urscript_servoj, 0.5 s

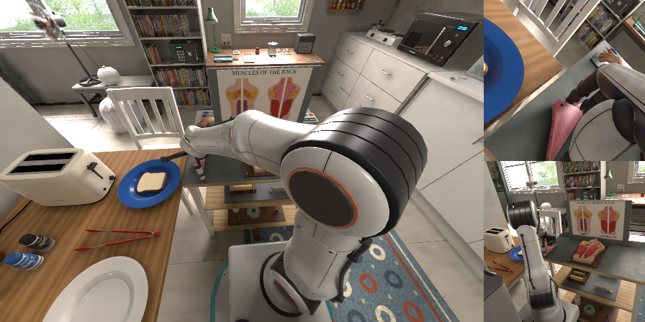R joints -36 4 121 -41 28 42, 525 306 805, 0 0 -100, 97 26 0, 85, tips 21 -6 177, 21 138 179, 9 63 92, -14 58 82, -30 58 75. Torso joints 327. Base. Camera 19 151 1392, 66 -6 -75, -9 -100 0
servoj([-0.6364, 0.0672, 2.1088, -0.7103, 0.4814, 0.7269])
rq_move(96)
set_thumb([0.021, -0.006, 0.177])
set_index([0.021, 0.138, 0.179])
set_middle([0.009, 0.063, 0.092])
set_ring([-0.014, 0.058, 0.082])
set_little([-0.030, 0.058, 0.075])
set_torso([0.327])
set_base([0.000, 0.000, 0.0000])

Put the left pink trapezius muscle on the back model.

servoj([-0.4356, -0.0148, 2.0918, -0.3854, 0.5199, 0.2310])
rq_move(124)
set_thumb([0.022, -0.001, 0.178])
set_index([0.021, 0.133, 0.180])
set_middle([0.009, 0.064, 0.092])
set_ring([-0.014, 0.061, 0.081])
set_little([-0.030, 0.058, 0.074])
